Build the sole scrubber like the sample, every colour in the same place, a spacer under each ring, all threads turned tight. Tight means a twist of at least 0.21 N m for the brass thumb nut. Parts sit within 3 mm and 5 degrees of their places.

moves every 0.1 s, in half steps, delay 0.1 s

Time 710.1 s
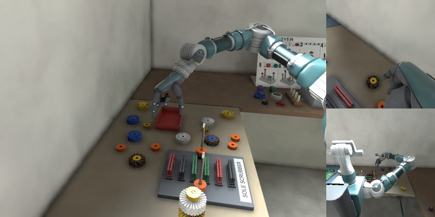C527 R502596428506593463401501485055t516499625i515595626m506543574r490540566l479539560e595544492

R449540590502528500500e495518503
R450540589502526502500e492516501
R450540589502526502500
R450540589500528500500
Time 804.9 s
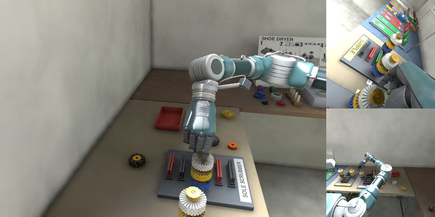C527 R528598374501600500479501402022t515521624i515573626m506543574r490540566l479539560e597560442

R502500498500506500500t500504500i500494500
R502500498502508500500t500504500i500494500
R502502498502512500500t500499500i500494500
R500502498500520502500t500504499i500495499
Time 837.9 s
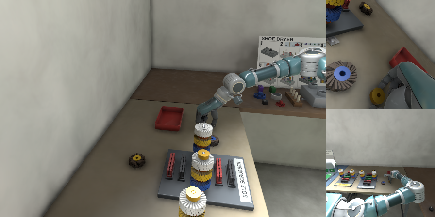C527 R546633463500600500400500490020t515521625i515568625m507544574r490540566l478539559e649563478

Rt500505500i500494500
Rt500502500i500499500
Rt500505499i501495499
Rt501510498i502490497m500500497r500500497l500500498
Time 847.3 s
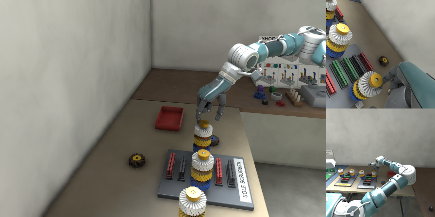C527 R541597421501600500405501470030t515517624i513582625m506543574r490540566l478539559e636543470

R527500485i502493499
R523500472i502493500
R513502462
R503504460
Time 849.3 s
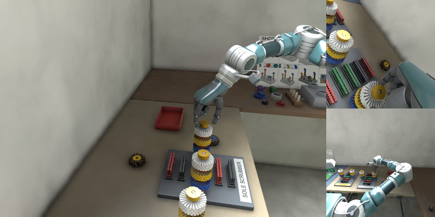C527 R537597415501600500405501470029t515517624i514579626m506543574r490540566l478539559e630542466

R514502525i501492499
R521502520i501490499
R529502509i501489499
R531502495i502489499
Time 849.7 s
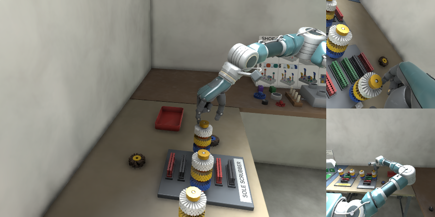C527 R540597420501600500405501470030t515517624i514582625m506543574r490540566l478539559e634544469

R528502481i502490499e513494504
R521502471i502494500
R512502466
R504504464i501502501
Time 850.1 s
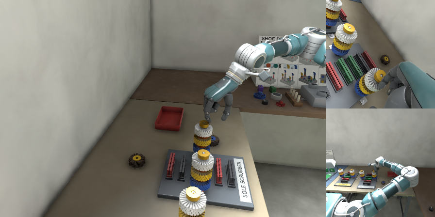C527 R546597418501600500404501470024t515517624i516569624m506543574r490540566l478539559e637543470

R491502470i500503501
R484502477i500505501
R478500488i499506501
R474500499i499507500
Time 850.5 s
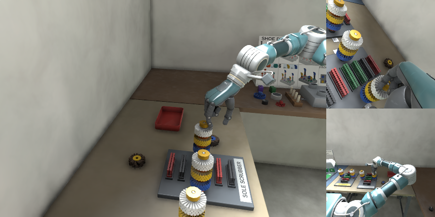C527 R544597412501600500405501470024t515517624i517570625m506543574r490540566l478539559e633542468

R474500512i498509500
R477500524i497510500
R487502536i497508501
R499502538i497501500
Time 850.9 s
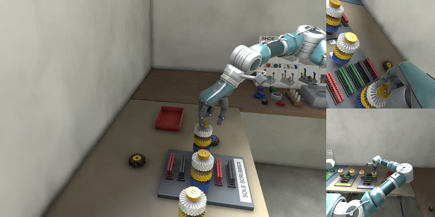C527 R538597414501600500405501469030t515517624i516582625m506543574r490540566l478539559e631543467

R513500529i498496500e521502510
R521500520i499493500
R527500507i500493500
R529502497i501492500
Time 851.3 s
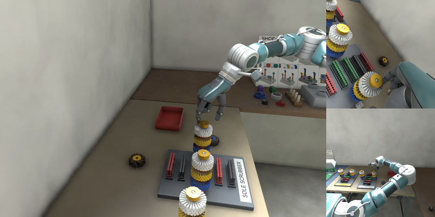C527 R541597421501600500405501470031t515517624i513583626m506543574r490540566l478539559e636544470

R529502483i502491500
R523502474
R515502462
R503502460i502499500
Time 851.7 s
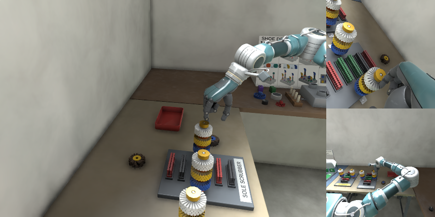C527 R545597419501600500404501471026t515517624i514574625m506543574r490540566l478539559e638544471

R492502468i501503500
R482502474i501505500
R476502488i500507500
R474502499i499509501e482492489
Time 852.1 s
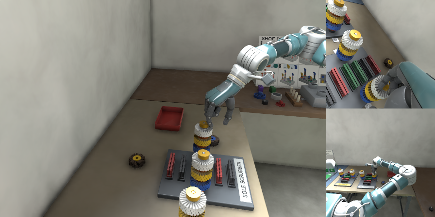C527 R544597412501600500405501470024t515517624i516569625m506543574r490540566l478539559e634542468

R475502514i498510501
R476502522i498509501
R469502517i498507500
R465502500500496500500i497501500
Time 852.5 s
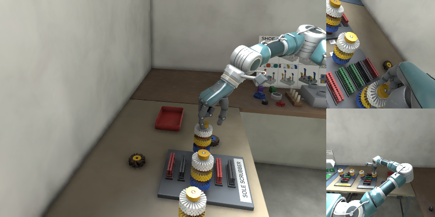C527 R539597413501600500405501469029t515517624i517580626m506543574r490540566l478539559e631542466

R478502488500464500500i499498500e474540499
R494500491500432500500i500496500e476578510
R502502500500414500500i501495500e473576503
R504502501498408502500
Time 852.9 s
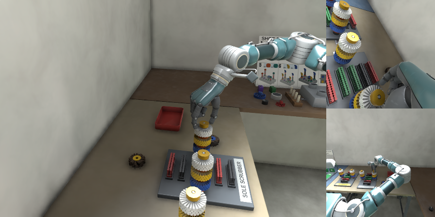C527 R534597413502600500415502447029t515517624i515579626m506543574r490540566l478539559e625550466

R503500494498406502500
R503500494500406502500
R503500496500430502500e453506465
R502500498500468500500
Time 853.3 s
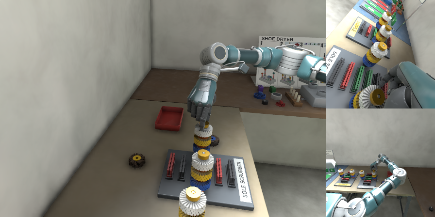C527 R534598413501600500473500404027t515517624i515576626m506543574r490540566l478539559e614558460

hold
hold
R500502498i500498500
Rt500504500i500495500
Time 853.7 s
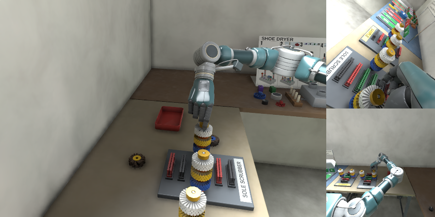C527 R535597414501600500480500402027t515517624i515576626m506543574r490540566l478539559e613558459

R500502498500502500500i500495500
R500502498500504500500t500504500i500494500
R502502498500506500500t500504500i500494500
R502500498500508500500i500494500
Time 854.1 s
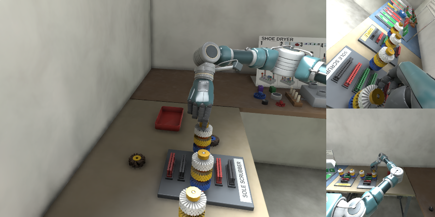C527 R534598413502600500477500403019t515522624i516569626m506543574r490540566l478539559e613558459

R502500498502512502500t499500500i500494500
R500500498502520500500t500499500i500494500
R500500498500534500500t501508499i501492498m500500499r500500499
R500502500500546500500t501517496i502484494m500500497r500500497l501500497
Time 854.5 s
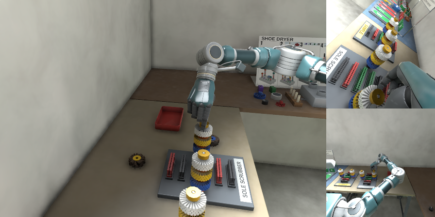C527 R534598413502600500467501406018t515521624i516566626m506543574r490540566l478539559e615558461

R502502500500554500500t502524493i503478491
R502500498502554500500t502520495i503481493m500500497r500500497e529482517
R502500500502554500500t503521494i503479492m500500497r500500497l501500498
R500500500500554500500t504518495i503481493m500500497r500500497l500500498
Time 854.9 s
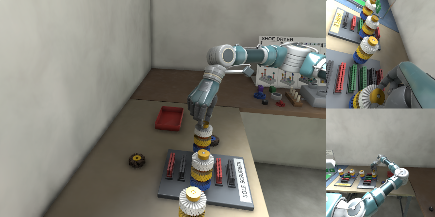C527 R534598414501600500430501428014t513525624i516564625m506544570r490540562l479539556e623555466

R502500500500554500500t505521494i503479492m500500497r500500497l500500498
R502500500502554500500t504517496i503482494m500500497r500500497l500500498e514474502
R502500498502554500500t503515497i501484495m500500497l500501498
R502500498502554500500t503517496i502482494m500500497r500501498l500501498
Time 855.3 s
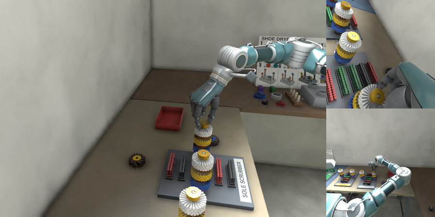C527 R534598414501600500408501460014t514524624i516564625m506544566r491540559l479540553e626550467

R502500500500554500500t504520495i503480493m500500497l500501498
R502502500500556500500t503513497i502486496r499501498
R502502498502556500500t502508498i500491497m500501498r499501499l500501499e488474486
R502502498502554500500
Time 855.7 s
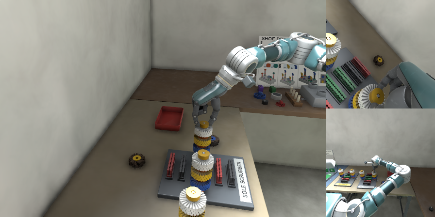C527 R534598414501600500400501494014t515524624i516564625m506544564r490541557l478541552e626548466

R502500498500554500500m500501499r500502499
R502500498500554500500
R502500498502554500500e471478470
R502500498502554500500
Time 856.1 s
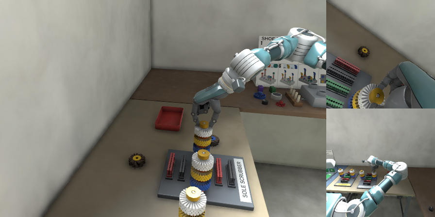C527 R534598414501600500405501532015t515524624i515564625m506545562r490543556l478542551e622543462

R502500498500554500500
R503500496500550500500
R503500496500532500500t503510498i501491498
Rt504512497i502488497
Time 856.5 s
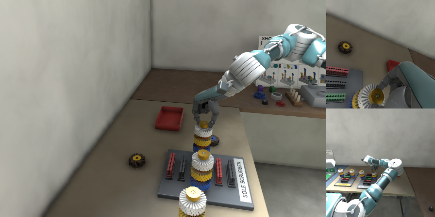C527 R534598415501600500423500564015t513524624i515564625m506545562r490543556l478542551e615540455

Rt505515497i502486496
Rt505517496i502484495
R503500496500504498500t505520495i503481493
R502500498500520498500t505521494i503479493e487488481
R502502498502536500500
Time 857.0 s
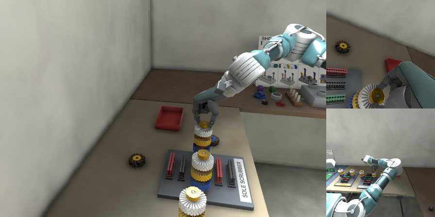C527 R534598415501600500425501566014t513525624i516564625m506545562r490543556l478542551e614540454

R503500496502546500500i503480493
R504500499500548500500t509520494
R504500499500548500500
R505500497500548500500
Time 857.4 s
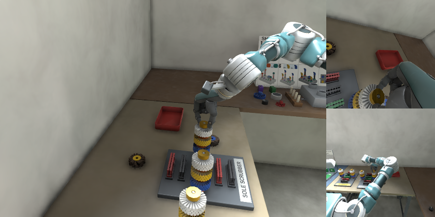C527 R534598415501600500448500585014t509526623i517564625m506545562r490543556l478542551e609538448

R505500497502548498500t512520494e472496463
R505500497502544498500
R505500497500530500500t514521494
hold
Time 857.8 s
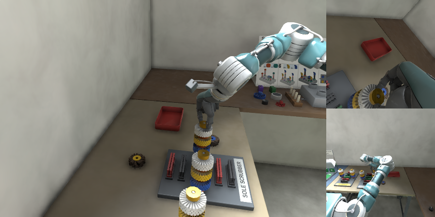C527 R534598415501600501478499598013t509526623i518564625m506545562r490543556l478542551e604537441

hold
Rt515521494
R502500498500500500500
Rt516521494
hold
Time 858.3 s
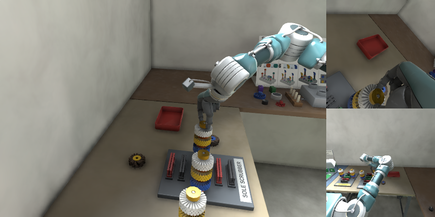C527 R534598415501600500483500598014t509526623i518564625m506545562r490543556l478542551e603538441

hold
R503500496500504500500t514519495i500483494
Rt506508499i499493498
R503500496500504498500t500499500i501500500
R503494496t500499500i501501500
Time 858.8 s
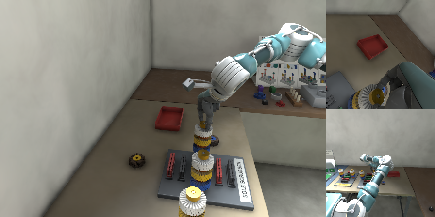C527 R535598415501600500483500599015t510525624i517565625m506545562r490543556l478542551e603538441

R501472496t499498500i501501500
R505446495500498500500t500498500i500501500
R523426486t500496500i500504500m500500501e524446492
R542416479t502491500i499511500m500499505r500499502l500499504e539422487
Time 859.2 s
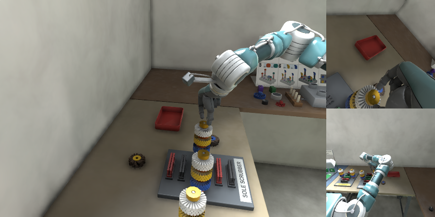C527 R535592414501600500483500599017t510523624i518566626m506545562r490543556l478542551e604536440

R562418470t503487501i498516500m500498507r500498506l500499503e547418486
R573430466t504487501i498515500m500498508r500499504l501498506e551426489
R564448471m500500506r500497504l501499504e542444491
R549462476i499504500m500501504r500498503l500500503e529468497
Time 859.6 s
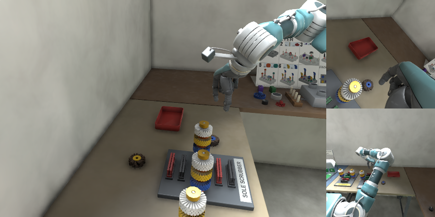C527 R548574408501600500483500599039t513509625i516584626m506543571r490541561l478540556e615517438

R527482487t501499500r500499503l500500502e514486500
Rr500500502
Rm500500501r500500502
Rr500501502l501500501
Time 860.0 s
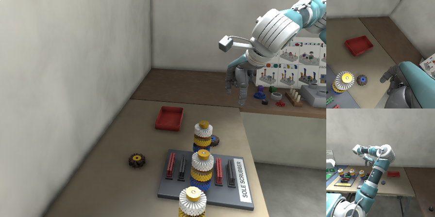C527 R553570407501600500483500599043t515507625i515586626m506544573r490539564l478539559e617515438

hold
hold
hold
hold
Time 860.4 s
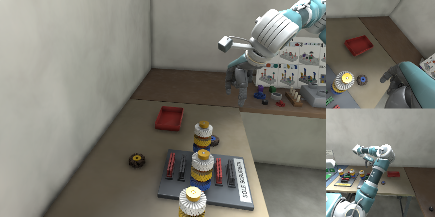C527 R552570407501600500483500599043t515507625i515586626m506544574r490540566l479539560e617515437

hold
hold
hold
hold
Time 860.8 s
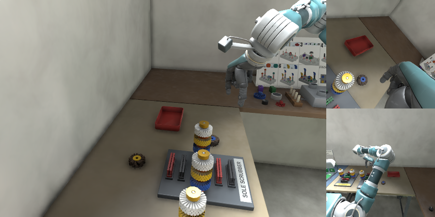C527 R552570407501600500483500599043t515507625i515586626m506544574r490540566l479539560e617515438

done
